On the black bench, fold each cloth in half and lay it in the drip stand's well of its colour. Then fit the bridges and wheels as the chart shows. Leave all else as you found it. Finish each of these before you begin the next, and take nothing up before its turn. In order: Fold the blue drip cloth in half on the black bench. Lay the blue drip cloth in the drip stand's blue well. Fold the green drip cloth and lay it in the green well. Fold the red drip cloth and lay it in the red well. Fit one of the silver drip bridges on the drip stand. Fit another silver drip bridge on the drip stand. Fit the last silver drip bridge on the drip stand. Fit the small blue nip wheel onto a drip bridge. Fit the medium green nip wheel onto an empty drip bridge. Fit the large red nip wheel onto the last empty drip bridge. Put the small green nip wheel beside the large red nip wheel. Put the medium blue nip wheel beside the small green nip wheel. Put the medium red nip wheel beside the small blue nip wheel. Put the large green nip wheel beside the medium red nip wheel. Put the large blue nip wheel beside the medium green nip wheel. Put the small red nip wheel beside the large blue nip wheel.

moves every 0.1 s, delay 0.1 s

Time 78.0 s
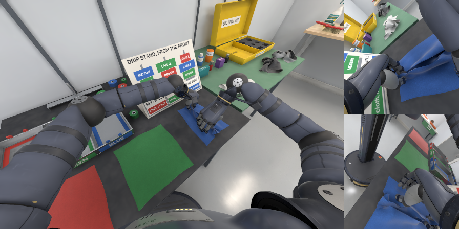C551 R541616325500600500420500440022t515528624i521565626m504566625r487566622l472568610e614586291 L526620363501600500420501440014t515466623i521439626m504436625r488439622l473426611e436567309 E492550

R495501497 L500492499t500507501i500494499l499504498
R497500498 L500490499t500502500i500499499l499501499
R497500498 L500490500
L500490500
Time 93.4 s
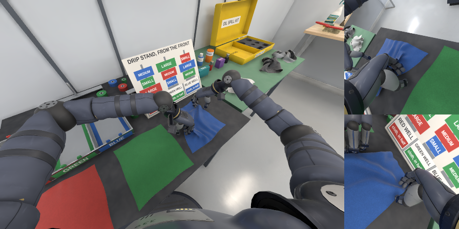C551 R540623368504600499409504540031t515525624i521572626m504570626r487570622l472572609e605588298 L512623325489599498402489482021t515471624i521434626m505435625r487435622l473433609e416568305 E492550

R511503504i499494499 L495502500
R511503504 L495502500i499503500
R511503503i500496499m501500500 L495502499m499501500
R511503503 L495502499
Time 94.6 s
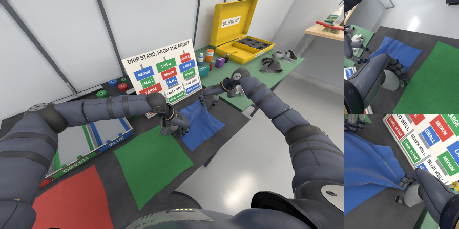C551 R552623373504600499409504540029t515525624i521568625m504570625r487570622l472572609e608587297 L507623323489599498402488482019t515471624i521437625m504436625r487435622l473433609e411568303 E492550

L500501501i500501500
Li501500500
hold
L500500500i500499500
Rm499498500 L500494500
L501487501i499499500
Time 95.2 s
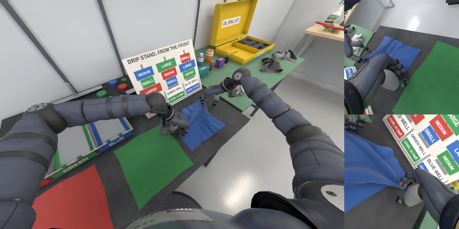C551 R552623373504600499409504540030t515525624i521569625m504570625r487570622l472572609e608587297 L506623323488599498402488482019t515471624i521437625m504436625r487435622l473433609e411568303 E492550

L501482501500499500500i500499500
L501482501500498500500
L500488504500495499500
Rm500498500 L499494508500493499500
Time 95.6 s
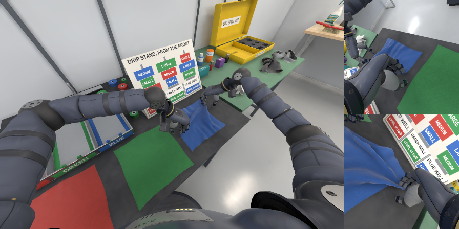C551 R553623373504600499409504540030t515525624i521569625m504570625r487570622l472572609e608587297 L506615323489599498403489479020t515471624i521436625m504436625r487435622l473433609e411564303 E492550

L498497512500491500500
L498497517500491500500
L498498522500491499500
L497498526500491499500
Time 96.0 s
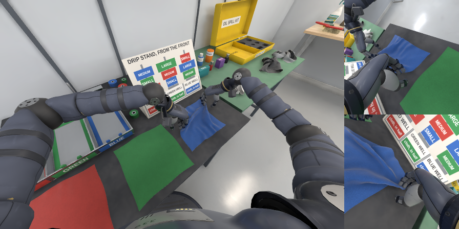C551 R553623373504600499409504540030t515525624i521569625m504570625r487570622l472572609e608587297 L506614328490599497406489468020t515471624i521436625m504436625r487435622l473433609e411564303 E492550

Rm500497500 L496499531500491499500e503495502
L496499534501492499500e505494503
Ri500501501 L496499533501492500500e507499503
L496500529500493500500e508502503
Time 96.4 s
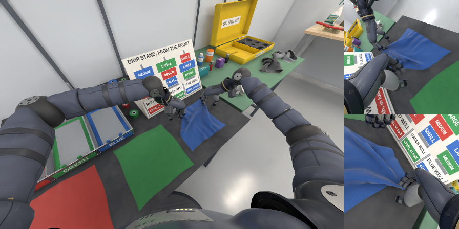C551 R553623373504600499409504540030t515525624i521569625m504570625r487570622l472572609e608587297 L504613343492600496411491455020t515471624i521436625m504436625r487435622l473433609e413562304 E492550

L497500523500495500500e505499502
L498500517501497500500
Rm500498500 L500500509
hold
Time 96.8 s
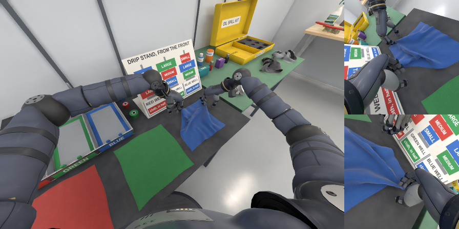C551 R553623373504600499409504540029t515525624i521569626m504569625r487570622l472572609e608587297 L502613352492600496415491449020t515471624i521436625m504436625r487435622l473433609e415562305 E492550

hold
hold
R504504502
R507504505
R509503507i500501500
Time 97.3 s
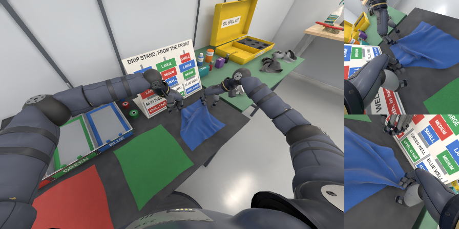C551 R553623373504600499409504540030t515525624i521570626m504569625r487570622l472572609e608586297 L502613352492600496415491449020t515471624i521436625m504436625r487435622l473433609e415562305 E492550

R509503508
R509503508i499500499
R509503508i499499499m500502500
R509503508
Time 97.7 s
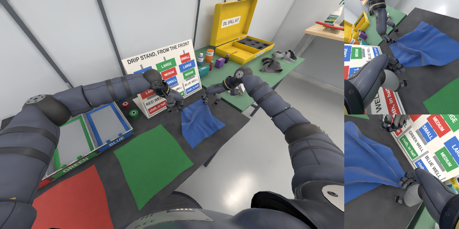C551 R556623376504600498409504540030t515525624i522571626m504567625r487570622l472572609e607586298 L502613352492600496415491449020t515471624i521436625m504436625r487435622l473433609e415562305 E492550

R508502508i499498500
R508502508i499498500m500502500
R508503508
R509503508i499498500
